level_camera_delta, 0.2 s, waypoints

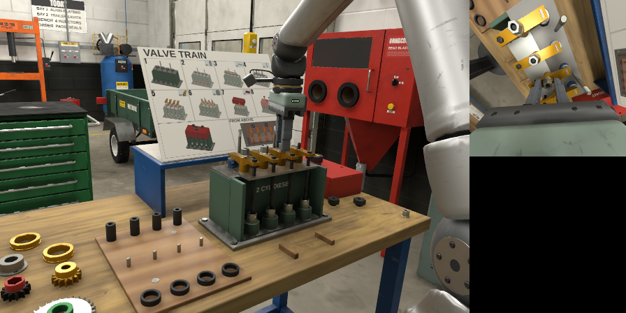R 119 179 795, 0 100 0, -21 0 98, 26. Base. Camera 366, 1 26 97, 100 -4 0

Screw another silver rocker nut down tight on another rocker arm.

R499500500500500500474 B500500500
